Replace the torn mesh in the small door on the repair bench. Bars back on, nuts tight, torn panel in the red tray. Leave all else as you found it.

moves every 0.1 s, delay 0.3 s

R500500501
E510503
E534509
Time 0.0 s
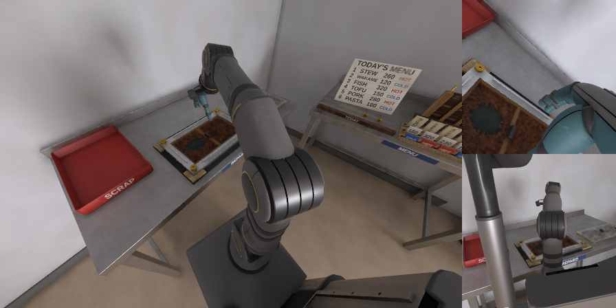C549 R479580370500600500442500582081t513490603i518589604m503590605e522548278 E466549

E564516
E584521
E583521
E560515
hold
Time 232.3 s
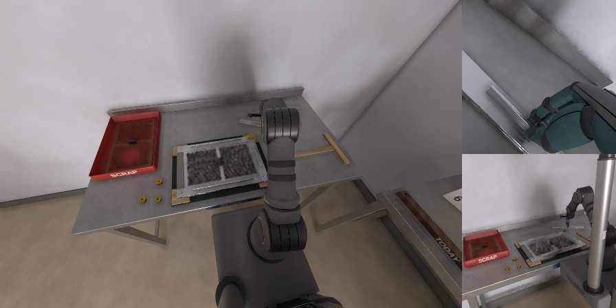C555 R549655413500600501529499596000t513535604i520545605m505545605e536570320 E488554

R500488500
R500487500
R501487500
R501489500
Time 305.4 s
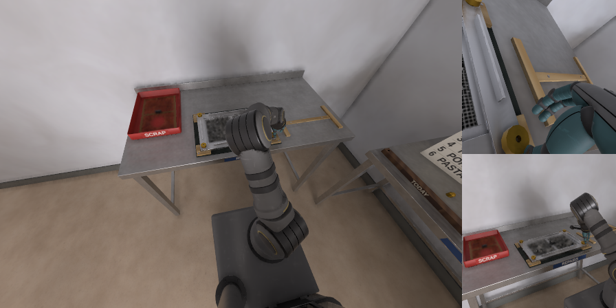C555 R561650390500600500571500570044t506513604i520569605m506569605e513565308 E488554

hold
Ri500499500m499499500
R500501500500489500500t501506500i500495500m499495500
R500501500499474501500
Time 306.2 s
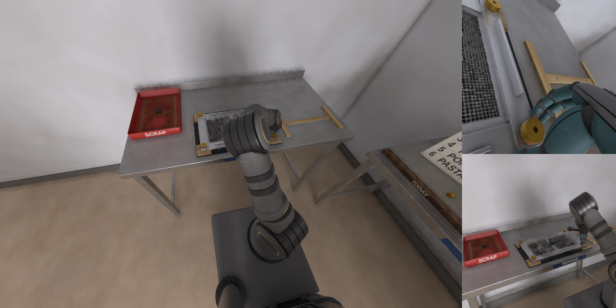C555 R559651389499600499560501580041t513512604i520566605m505565605e522560306 E488554

R498498501501461500500t500503500i500495500m501500499
R497498502501472500500t500504500m501500499
Ri500496500
Rt500503500i500496500
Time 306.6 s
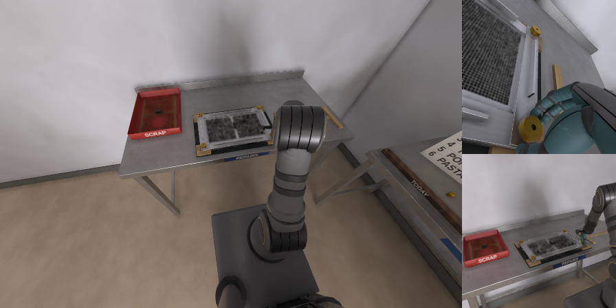C555 R560651389500600499515501599033t513516604i520562605m504562606e544556303 E488554

R500500500500498501500t500503500i500496500
Rt500503500i500496500
Rt499503500i499500500
Rt499500500i500499500
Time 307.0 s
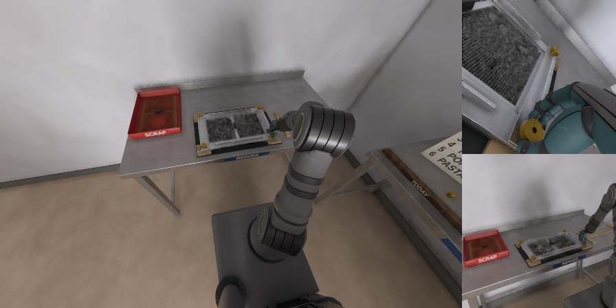C555 R559651389500600500496500600028t513520604i520557605m505563605e549556302 E488554

Rt500505499i499497499m500498500
Rt501506499i499495499m500497500
R500500500500503500500
R500500500499515500500t500507499i499495499m500497500
R500501500499527500500i500494499
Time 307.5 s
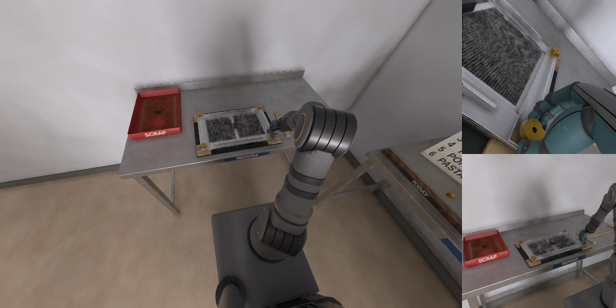C555 R559651389500600500496500600025t513522604i520556605m505562605e550556302 E488554

R500501500499537500500m500497499e445501508
R501501501500542500500t502507498i499493498
R501500501500544499500t503509498i498492498m500497499e428516511
R501500501500547499500t504512497i498491498m500496499
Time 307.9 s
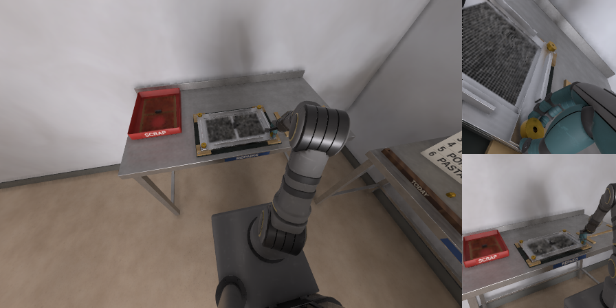C555 R559651389499600499513501599021t512523604i521556605m505559605e540556304 E488554

R502499501500553498500t504514496i498490497m500495498
R502498501500559498500t505515495m500494498
R501498501500562498500t505516495i497490497
R501498501500564498500m500496499
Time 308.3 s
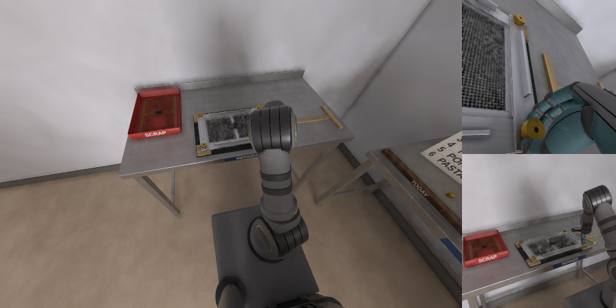C555 R559651389498600499558502581020t511524604i521555605m505558604e517563307 E488554

R502499500500564499500t506516495
R502499499500557499500
R502500498499539499500t510516495
Rt512516495i498490497
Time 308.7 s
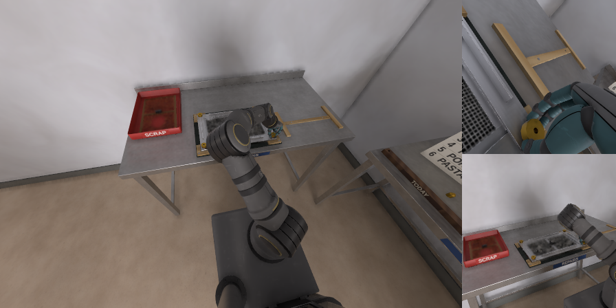C555 R559651389499600500596501527019t509524604i521554605m505557604e502582314 E488554

hold
Rt514516495
hold
R501500500500502500500t515516495
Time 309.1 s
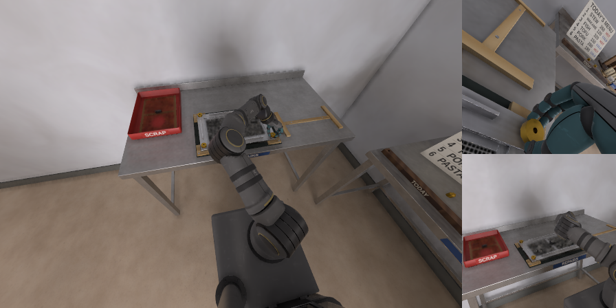C555 R559651389500600500599500486019t506524603i520554605m505557604e503589319 E488554

R501499500500514500500
R501499501500529500500
R501500501500531500500
R501500500500522501500
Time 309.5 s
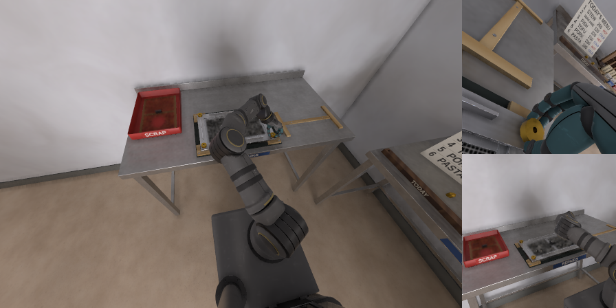C555 R559651389500600500599500484019t507524604i521554605m505557604e503589320 E488554

hold
hold
hold
R501499499t505513496i498491497
